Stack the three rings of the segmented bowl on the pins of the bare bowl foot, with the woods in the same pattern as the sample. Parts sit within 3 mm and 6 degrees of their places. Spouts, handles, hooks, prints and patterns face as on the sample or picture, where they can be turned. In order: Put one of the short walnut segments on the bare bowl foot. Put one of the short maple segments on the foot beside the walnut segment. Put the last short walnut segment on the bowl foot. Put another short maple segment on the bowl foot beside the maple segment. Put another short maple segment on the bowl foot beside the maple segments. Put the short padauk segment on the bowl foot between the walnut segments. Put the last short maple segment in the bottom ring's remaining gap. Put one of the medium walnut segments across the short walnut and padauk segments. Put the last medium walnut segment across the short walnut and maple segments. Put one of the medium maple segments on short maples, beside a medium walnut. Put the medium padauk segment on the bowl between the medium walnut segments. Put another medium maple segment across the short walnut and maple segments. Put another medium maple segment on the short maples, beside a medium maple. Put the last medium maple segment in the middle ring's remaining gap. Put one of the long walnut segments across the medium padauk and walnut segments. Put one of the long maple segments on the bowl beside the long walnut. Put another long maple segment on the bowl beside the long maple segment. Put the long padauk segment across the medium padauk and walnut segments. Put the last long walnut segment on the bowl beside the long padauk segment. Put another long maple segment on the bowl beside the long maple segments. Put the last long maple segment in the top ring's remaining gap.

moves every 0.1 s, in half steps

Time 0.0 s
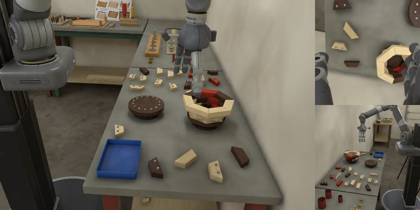C530 R529585440500600500489500599152t500408676i530590678m500590678r470590678e437481438

Rt500501500i500499500m500499500r500499500
R501502504500498500500t500509500i500491500m500491500r500491500
R503504511500496500500t500512500i500488500m500488500r500488500
R508506523500492500500t500511499i500489499m500489499r500489499
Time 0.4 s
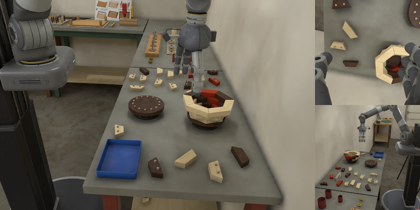C530 R529586442500600500487500599139t500417677i530580679m500580679r470580679e437481438

R513510537500486500500t500508499i500490499m500490499r500490499
R517514547500482500500t500507500i500489500m500489500r500489500
R520518556500478500500t500506500i500488500m500488500r500488500
R521520560500476500500t500507500i500488500m500488500r500488500
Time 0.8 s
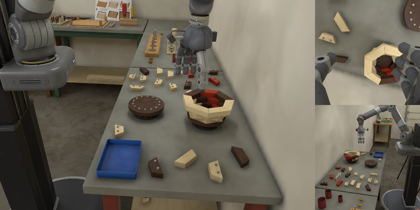C530 R533589453500600500472500596118t500425676i530566678m500566678r470566678e442483439

R524522566500474500500t500507500i500488500m500488500r500488500
R524524568500472500500t500508499i500488500m500488500r500488500
R524524568500474497500t500509499i500488500m500488500r500488500
R524526568501474499500t500510499i500488500m500488500r500488500
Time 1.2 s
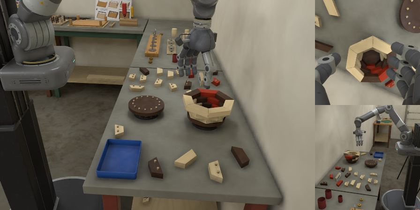C530 R539595468500600500453500588094t500434676i530552678m500552678r470552678e450488443

R524526568500474500500t500510500i500488500m500488500r500488500
R524528568500474500500t500511500i500488500m500488500r500488500
R524528568501472499500t500511500i500495500m500495500r500495500
R523528567501472499500t500511500i500495500m500495500r500495500
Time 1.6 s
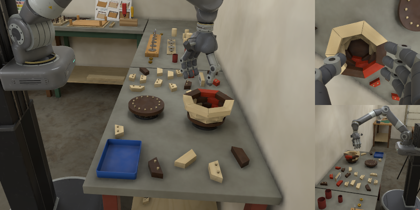C530 R544601483499600500435500576072t500446676i530541678m500541678r470541678e459494448

R524530566499474499500t500512500e538534522
R525532567499474499500t500512500
R524532568501474499500t500504500i500497500m500497500r500497500
R523532567501474499500t500511498i500493499m500493499r500493499
